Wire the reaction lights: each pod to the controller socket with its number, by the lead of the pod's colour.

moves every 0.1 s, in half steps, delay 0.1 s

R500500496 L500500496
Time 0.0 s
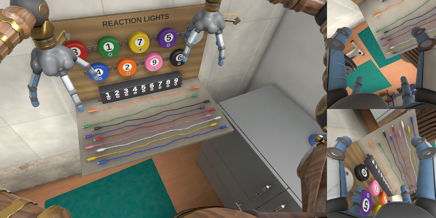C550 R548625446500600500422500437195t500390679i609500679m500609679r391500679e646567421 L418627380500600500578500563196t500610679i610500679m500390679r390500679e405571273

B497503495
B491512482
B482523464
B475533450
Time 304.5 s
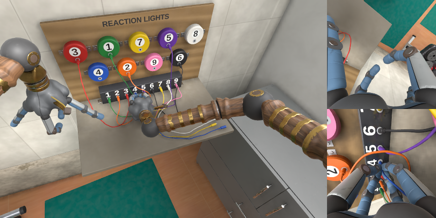C550 R471692431469533589441567455001t500491680i512500680m501511680r491500681e587628366 L414645355500600500516500401020t500520663i640500663m500480662r354500657e386590254

R503510505
R501512506
R500512504
R500510504
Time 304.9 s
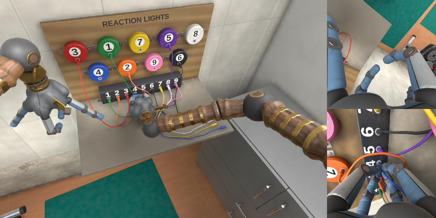C550 R472693432469533589441567455001t500491680i512500681m501511680r491500681e587629366 L414645355500600500516500401020t500520663i640500663m500480662r354500657e386590254

hold
hold
hold
R500504507
R500504512
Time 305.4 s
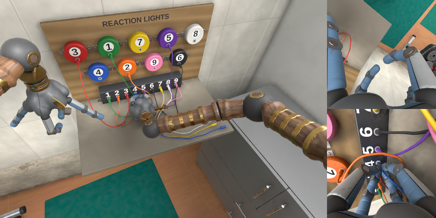C550 R472694432468533589441567455001t500491680i512500681m501511681r491500681e587629366 L414645355500600500516500401020t500520663i640500663m500480662r354500657e386590254

R499504514
R500504519
R498504520
hold
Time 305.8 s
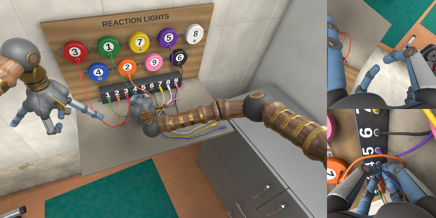C550 R472694433468533589441567455001t500491680i512501681m501511681r491501681e587629366 L414645355500600500516500401020t500520663i640500663m500480662r354500657e386590254

hold
hold
R499504510t500508495i486499492m499486492r513499492
R500502507t500499497i496499495m499496495r502499495
R499502503t500486502i507499498m499508498r489499499
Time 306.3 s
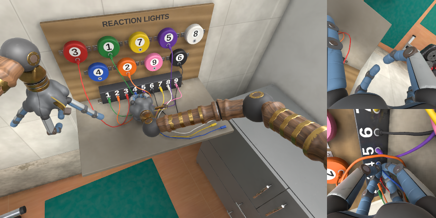C550 R472694433468533589441567454001t500491680i512501681m501512681r491501681e587629366 L414645355500600500516500401020t500520663i640500663m500480662r354500657e386590254

R498502497t500486500i511500499m499512499r485500499
R499500494t500487500i512500500m500513500r485500500
R499498491t500495499i511500501m501512501
R502494487t500497499i509500501r496500500
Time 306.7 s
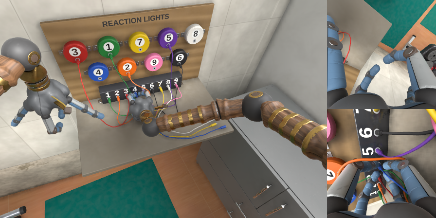C550 R472694433469533589441567455026t500476679i520499678m500522678r478500678e587629366 L414646356500600500516500401020t500520663i640500663m500480662r354500657e386590254

R505492481t500496499i510501501r497500500
R510486473t500490499i515502500m500506500r493500500e528490509
R511478463t500483500i520502500m500510500r488500501
R512468449501498502500t500484500i518502500
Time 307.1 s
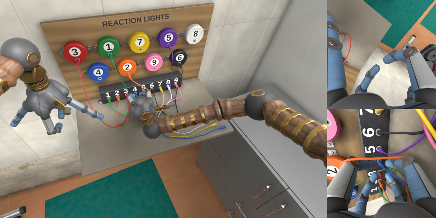C550 R473692430469533589441567454037t500472678i530499678m500529679r473500678e588628367 L414645355500600500516500401020t500520663i640500663m500480662r354500657e386590254

R511462436501496502500t500487500i514503500
R503456424501496502500i508503501
R493452414502498503500t500498501i500501500m500496499r505500498e513492506
R484450414502496503500t500507500i491499499m500491497r510500497e503488505
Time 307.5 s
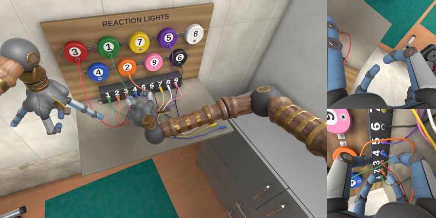C550 R474684417466535587444567452061t500456677i547501678m500537679r463500679e593625369 L414646356500600500516500401020t500520663i640500663m500480662r354500657e386590254

R482448420500494500500t500512498i485499497m500487495r513500495
R497438432492490495500t500500501i499499501m500504501r495500501
R516432444483486491500t500500502i499500502
R527434459482484492500t500497502i504500502m500508503r491500503
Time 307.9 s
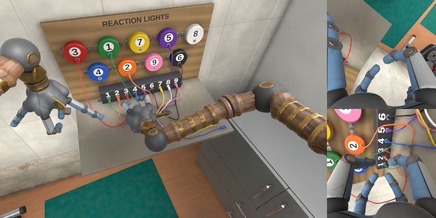C550 R473670399461539583448566445049t500462678i539500677m500531677r470500677e593621370 L414646355500600500516500401020t500520663i640500663m500480662r354500657e386590254

R527444468484484493500t500503499i496500499m500498499r502500499e567446523
R517466481490490494500t500501500i497500500m500501500r498500500
R504486491496496498500
R495498496499498498500m500503501r497500501
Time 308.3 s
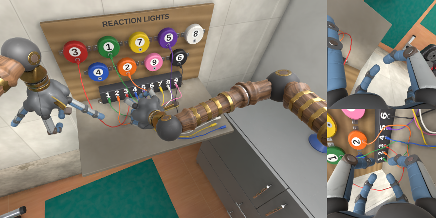C550 R478660393455548575457562435052t500463678i538500678m500535678r465500678e602611374 L414645355500600500516500401020t500520663i640500663m500480662r354500657e386590254

hold
hold
hold
hold
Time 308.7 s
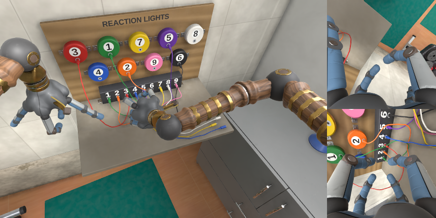C550 R477660393455549575457562434055t500463679i537500679m500537679r463500679e602610375 L414645355500600500516500401020t500520663i640500663m500480662r354500657e386590254

hold
Rt500497501i506500502m500504501r494500502
Rt500483504i522500506m500521505r478500506
Rt500460506i573500500m500543506r427500500
Rt500441501i583500489m500550503r417500490
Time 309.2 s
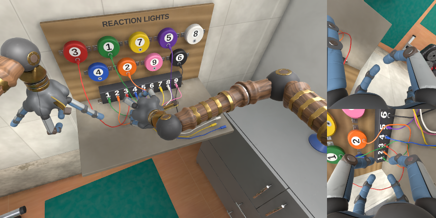C550 R477660393455549575457562434066t500457681i544500681m500543680r456500681e602610375 L414645356500600500516500401020t500520663i640500663m500480662r354500657e386590254

Rt500452498i574500478m500542498r426500478
Rt500470494i544500477m500532494r456500476
Rt500486496i522500485m500521495r478500485
Ri511500491r488500490
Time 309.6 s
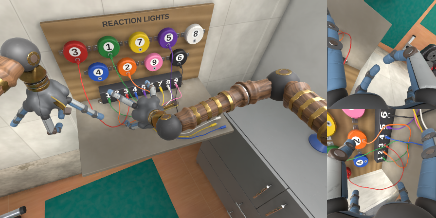C550 R477660393455549575457562434181t500397682i635500667m500597682r366500667e602610375 L414645355500600500516500401020t500520663i640500663m500480662r354500657e386590254

Rt500496498m500506498r494500495
Rt500498499
Rt500500499 Lt500504503i504500496m500496503r502500501
Rt500501500 Lt500523515i496500503m500477515r510500508
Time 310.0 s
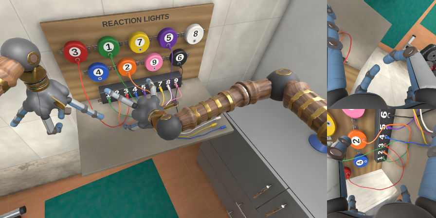C550 R477660393455549575457562434195t500389679i645500658m500609679r354500658e602610375 L414645355500600500516500401020t500520663i640500663m500480662r354500657e386590254

Lt500549520i483500510m500451520r522500515
Lt500567514i475500513m500429514r530500518
Lt500564502i477500511m500436503r526500514
Lt500542495i487500505m500456495r516500507
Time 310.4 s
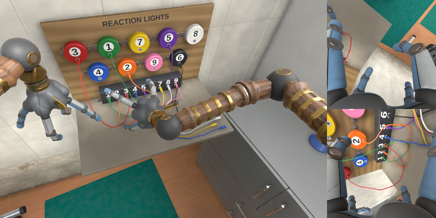C550 R477660393455549575457562434195t500390678i645500658m500610679r354500657e602610375 L414645355500600500516500401114t500568683i623500674m500434683r374500672e386590254

Lm500479495
Lt500506498
hold
Lm500499500
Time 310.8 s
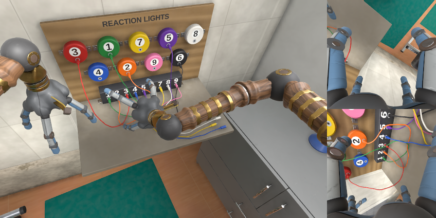C550 R477660393455549575457562434195t500390679i645500658m500610679r354500657e602610375 L414645355500600500516500401196t500610679i610500679m500391679r390500679e386590254

R504500500498500501500t500507500m500494500 L501500497502502499500t500491500i494500500m500506500r506500500
R515498502494500506500t500512500m500488500 L506500499503506498500t500487500i489500500m500512500r512500500
R535494507487502510500t500512500m500488500 L515502502505514497500t500489500i488500500m500512500r512500500
R557492513481504516500t500509500m500489500 L526502505507522496500t500492500i489500500m500511500r511500500
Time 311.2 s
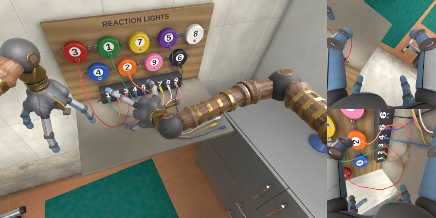C550 R479660393454549574456560433186t500397679i645500658m500603679r354500657e605611375 L415645356500600501514501401185t500602679i604500679m500397679r397500679e386590253

R570490516475504520500t500506500m500488500 L532500507509528495500t500495500i489500500m500512500r511500500
R576490518471502522500t500504500m500488500 L535500507510530494500t500496500i489500500m500512500r512500500
R576490518470504520500t500505500m500488500 L535502507512530493500t500495500i489500500m500512500r512500500
R577490519470504520500t500507500m500488500e636500463 L534502506513530495500t500493500i489500500m500512500r512500500e505508513
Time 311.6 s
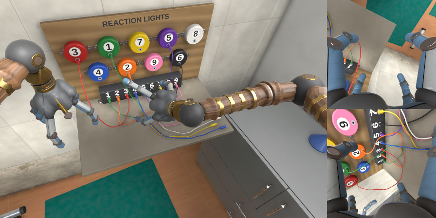C550 R494658397449555566447540425161t500408679i645500658m500588679r354500657e628614372 L422645358505600507494507400161t500593679i589500679m500412679r412500679e386593253

R577490519470504520500t500508500m500488500 L534502506511532496500t500492500i488500500m500512500r512500500e504504514
R577490519469504518500t500508500m500488500 L535502507511532496500t500491500i488500500m500512500r512500500e505508516
R577490519469506518500t500508500m500488500 L535502507514530496500t500491500i488500500m500512500r512500500e507510519
R577490519468506517500t500508500m500488500 L535500507514530496500t500491500i488500500m500512500r512500500
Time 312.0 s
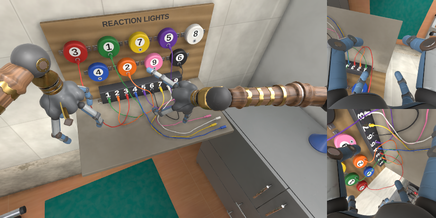C550 R508656400443560556441517421140t500415679i645500658m500576679r354500657e652614364 L429645360510599513474515405141t500585679i577500679m500425679r424500679e387597252

R577492519468506517500t500509500m500488500 L535502507515530498500t500491500i488500500m500512500r512500500
R578490521470506516500t500509500m500488500 L535502507515530498500t500491500i488500500m500512500r512500500
R577490519470504516500t500509500m500488500 L535502507513530499500t500489500i488500500m500512500r512500500
R577490519467504515500t500512500m500488500 L535502507516530500500t500488500i488500500m500512500r512500500
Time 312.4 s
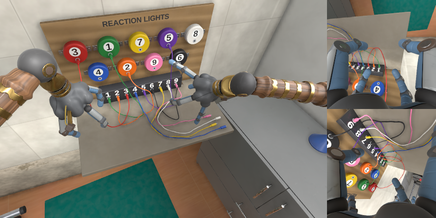C550 R526654405437564544436490424115t500426679i645500658m500561679r354500657e672610354 L437645362515597520453525415115t500573679i563500679m500439679r439500679e387601251

R578492521466506513500t500512500m500488497 L535502507516528500500t500488500i487500500m500512500r512500500
R577490519466506513500t500512500m500488492 L535502507516528500500t500487500i487500500m500512500r512500500e507508519
R577490519468506512500t500512500m500489490 L535502507516528500500t500487500i487500500m500511500r512500500e507506519
R577492519468506512500t500512500m500489487 L535502507517528501500t500487500i494500500m500506500r506500500e508510521
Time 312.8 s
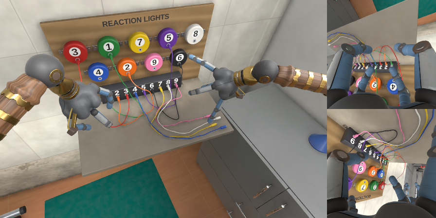C550 R545652409431566529435461434082t500442679i645500658m500544676r354500657e686601345 L447645365521594528434535434082t500556679i546500679m500455679r455500679e388605251

R573492517467506511500t500512494m500489491 L535502507518528503500t500487500i495500500m500504500r504500500e507512519
R565494515467508508500t500512489m500496495 L535502507518528503500t500498499i496500499m500504499r504500499e508512521
R547500509470512504500t500511487m500497498 L535502507518528503500t500496498i490500497m500509497r510500497e509512523
R525508504471514499500t500512490m500497500 L532502507518528503500t500495500i499500500m500501500r501500500e509510523
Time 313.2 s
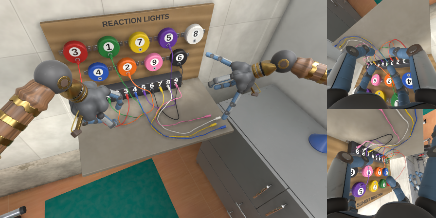C550 R562650413426565517436441450053t500458673i645500658m500532663r354500657e693600337 L455645368526590535421541455060t500542679i538500679m500462679r462500679e389609251

R506512499473518490500t500507499m500497499r501500501 L534502506518528503500t500494499i495500498m500504498r504500498
R498516497476520487500t500499503i495500504m500494497r505500505 L535502507519526505500t500491497i491500496m500509496r509500496
R497516495477522486500t500496502i501500500m500499500r500499500 L535502507519526505500t500501500i503500501m500497501r497500501
R500516496478522487500t500501496r499500499 L535500507522526506500t500501502
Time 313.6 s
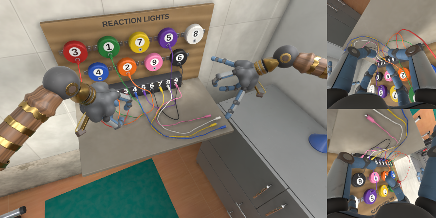C550 R565652414431571513428436472041t500468667i645500659m500528662r355500658e692594339 L463645370531586541412542478047t500536677i530500676m500469676r469500676e390613251

R498514497478522487500t500504495e489468516 L535500507522526506500i508500503m500492503r492500503
R498514497478524487500t500504497e487464517 L535502507520526507500
R498516497480524486500t500503499 L535502507520524507500e509506527
R498516497480524486500r495500496 L535502507523524507500e510506524
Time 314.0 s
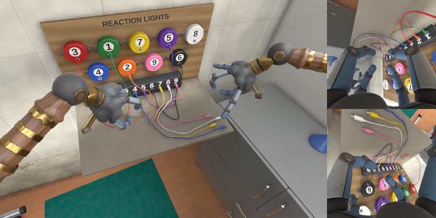C550 R566656414440579511420440497039t500469663i645500658m500528663r357500661e688584345 L472644372536580547408539503054t500537679i536500679m500464679r464500679e392618252

R497514495480524486500 L534502506523524507500
R500516496483526487500r497500497 L535502505521524508500
R498516497485526486500 L535500507522522510500
R498516497485526486500 L535502507524522509500
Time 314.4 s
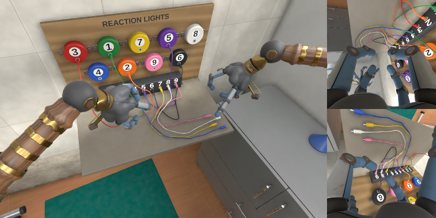C550 R566659414450586509416450521037t500471663i646500658m500528663r354500657e683576350 L480644375541575553409531526054t500537679i537500679m500463679r463500679e393621252

R497514495485526486500 L535504507524522509500
R497516495485526486500e479480515 L535502507524522509500
R498516497485528486500e477482516 L535502507524522509500
R498516497487528487500e478482513 L535502507525520511500
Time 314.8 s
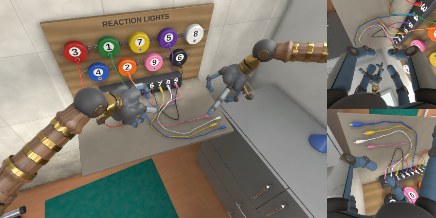C550 R567663413461592507418462544037t500471663i646500658m500528663r354500657e676569355 L489644377545568558413518546054t500537679i537500679m500463679r463500679e395624253

R498516497489528486500 L535502507525520511500
R497514495489528486500 L536502506523518512500
R498514497489528486500 L535500507524518513500
R498518497489528486500 L535502507526518512500
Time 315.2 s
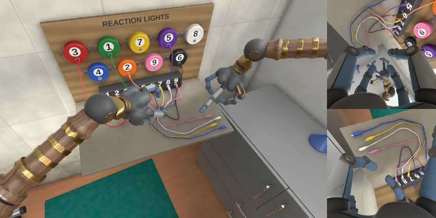C550 R567667413472596506427475564037t500471663i646500658m500528663r354500657e668564359 L497644380548561563420500560054t500537679i537500679m500463679r463500679e396627255

R498518497491528485500 L534502506526518512500
R497516495493528484500e471488515 L534502506526518512500
R498514497493530484500e473490514 L535502507526516512500
R498516497494530485500e473498514 L535502507526516512500
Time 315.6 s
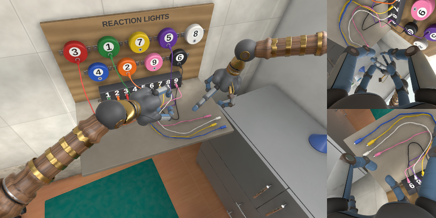C550 R567671413484599503441488580037t500471663i646500658m500528663r354500657e660561364 L505644382551553567431480569054t500537679i537500679m500463679r463500679e398629257

R497518495495528484500e475502513 L535502507526516512500
R498518497496528486500e472498512 L535502507527514514500
R498524497497522488500e480506510 L535502507527512514500
R498534497499514491500 L535502507527512514500
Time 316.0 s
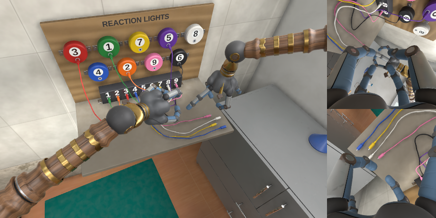C550 R568674413496600501460498592037t500471663i646500658m500528663r354500657e651558368 L514644385554545571442459571054t500537679i537500679m500463679r463500679e400631260

R498544497500508496500 L535500507527512514500
R499550498 L534502506525512515500
R500552496e505536504 L526502505521510511500
R498548497 L515502502515506505500
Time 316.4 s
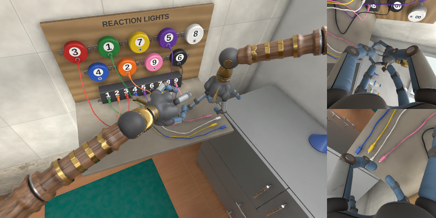C550 R568684413500600500467500594037t500471663i646500658m500528663r354500657e647564370 L522644387556537574455439565054t500537679i537500679m500463679r463500679e403633264

R496538498 L506502499508502502500
R498526497
R500514496
L498500497500500500500
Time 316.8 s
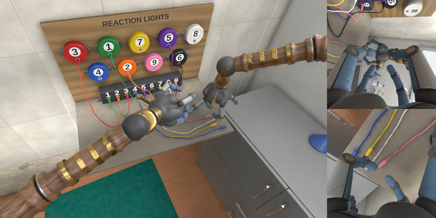C550 R568692413500600500467500594037t500471663i646500658m500528663r354500657e645569371 L524644388557534575458434562054t500537679i537500679m500463679r463500679e404635264

R499500498
hold
hold
hold
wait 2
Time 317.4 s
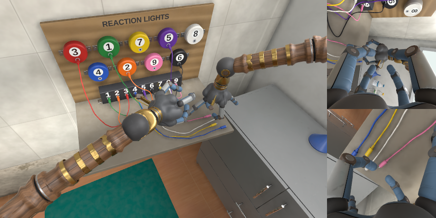C550 R568693413500600500467500594037t500471663i646500658m500528663r354500657e646569371 L524644388557534575458434562054t500537679i537500679m500463679r463500679e404635264

hold
R499504498t500505500m500495500
R500510500
R498520501t500505500m500495500
R499528503t500505500m500495500
R499534503t500500499m500499499r501500501e501524502
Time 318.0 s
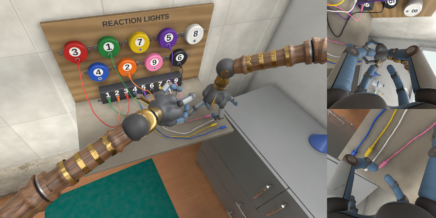C550 R568695413500600500467500594028t500476663i646500658m500524663r354500657e645571372 L524644388557534575458434562054t500537679i537500679m500463679r463500679e404635264

R500536500t500502498i497500502m500496497r503500503e501526502
R499528498t500501500i501500500m500499500r501500500e504526500
R499522498t500503500i499500501m500497499r502500502e509524499 Le513502525
R498512497t500504499i495500504m500495498r506500505e512520497
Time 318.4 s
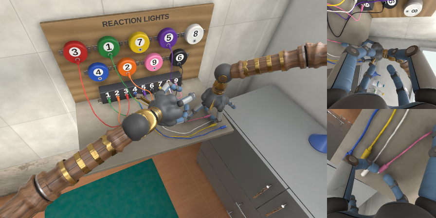C550 R568701414500600500467500594023t500478662i644500659m500521661r355500658e643575373 L524644388557534575458434562054t500537679i537500679m500463679r463500679e404636265

Rt500504497i492500506m500493496r508500506
R500504496t500499501i502500499m500501501r498500498
Ri504500497m500503503
R499502498501500497500t500497503i505500496
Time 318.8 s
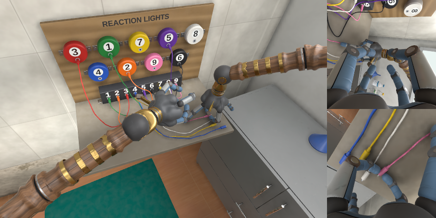C550 R568704414499600500467500594014t500482660i642500661m500516659r361500663e644577373 L524644388557534575458434562054t500537679i537500679m500463679r463500679e404635265

R498502497t500499502i501500499m500502502
Rt500499502
hold
Rt500500501m500499500
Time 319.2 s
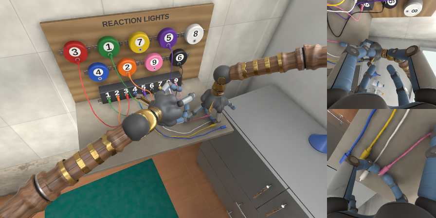C550 R568704414501600500467500594019t500481663i646500658m500519662r355500658e643576373 L524644388557534575458434562054t500537679i537500679m500463679r463500679e404635265

Rt500505500m500495500
hold
Rt500505500m500495500
Rt500505500m500495500
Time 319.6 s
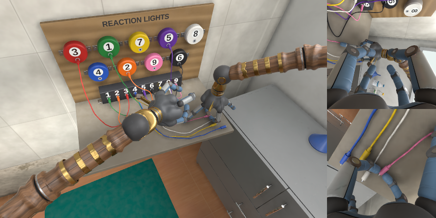C550 R568704414501600500467500594012t500484663i646500657m500516663r355500658e643576373 L524644387557534575458434562054t500537679i537500679m500463679r463500679e404635265

Rt500501499m500498499
Rt500504497i497500502m500493496r503500503
Rt500508495i493500506m500488492r508500506
Rt500509494i492500506m500487491
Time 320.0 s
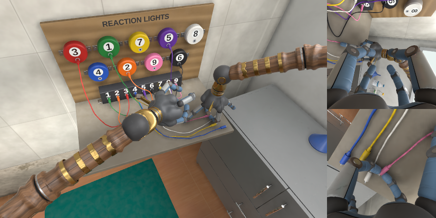C550 R568704414500600500467500594008t500486663i645500658m500514663r355500658e643576373 L524644387557534575458434562054t500537679i537500679m500463679r463500679e404635265

R499498498i492500506r508500506
R499494498i492500506r508500506
R499482498i492500506r508500505
R498468497i492500506r508500505
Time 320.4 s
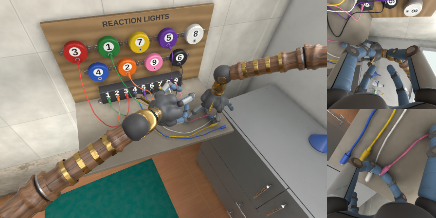C550 R568703414500600500467500594006t500487663i640500663m500513663r365500666e643576373 L524644388557534575458434562054t500537679i537500679m500463679r463500679e404635265

R496450498500500500500i492500505r508500505e518472491
R495436499498496501500i492500505r508500505e520466490
R483432499497488502500i492500505r509500505e518476491
R472438500495480503500i492500505r507500504e513488495
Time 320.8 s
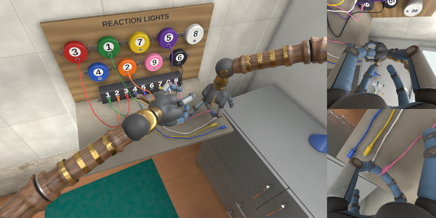C550 R567693414500600500466500594006t500487663i629500669m500513663r375500673e645569372 L524644388557534575458434562054t500537679i537500679m500463679r463500679e404635265

R464444503492472507500i491500505r506500503e503494498
R456446505491468508500i492500504e500502500
R455448506493466509500e497508502
R454448504493466509500i496500502r502500500 L499500498
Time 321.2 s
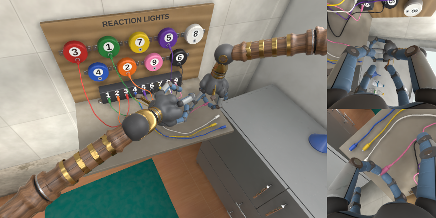C550 R560680415496600494448503585006t500487663i619500675m500513663r383500677e643566372 L524644388557534575458434562054t500537679i537500679m500463679r463500679e404635264

R456448505492466510500
R456450505493466511500
R463458504496472509500
R469468500497480507500e498504501
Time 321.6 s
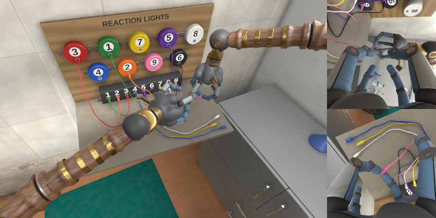C550 R550668416491599487427502568006t500487663i616500677m500513663r385500677e639567373 L524644388557534575458434562054t500537679i537500679m500463679r463500679e404635265

R483482499498488504500
hold
hold
hold
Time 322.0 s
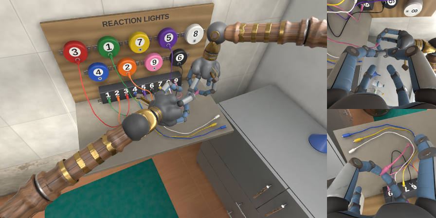C550 R546663417489598484420501560006t500487663i616500677m500513663r385500677e637567374 L524644388557534575458434562054t500537679i537500679m500463679r463500679e404635265

R498500497 L508506509
L520514525t500496500i498500500m500502500r502500500
L534524545t500491500i492500500m500508500r508500500
L545530559t500487500i488500500m500511500r512500500
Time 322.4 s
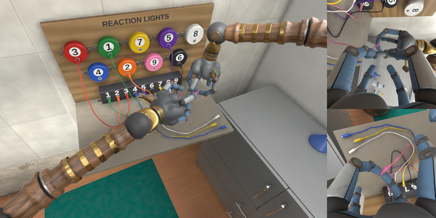C550 R546663416489598485420501561006t500487663i616500677m500513663r385500677e637567374 L527645391557534575458434562053t500536679i536500679m500463679r464500679e406636268

L547534560501500502500t500494500i489500500m500511500r511500500
L543534553t500499500i495500500m500505500r505500500
L532536539t500498499i498500499m500501499r502500499e558530551
L520536525t500493497i495500497m500504497r505500497
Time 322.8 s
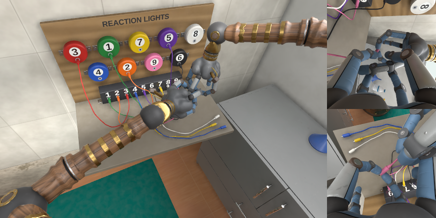C550 R547664417489598485420501561006t500487663i615500677m500513663r385500677e637567374 L537652404558535574459433563033t500526679i525500679m500474679r475500679e416639281

L509532515t500497500i498500500m500502500r502500500
L505526509500498500500t500499500i498500500m500502500r502500500
L502518503t500498499i494500498m500506498r506500498
L500510500t500501500i501500500m500499500r499500500
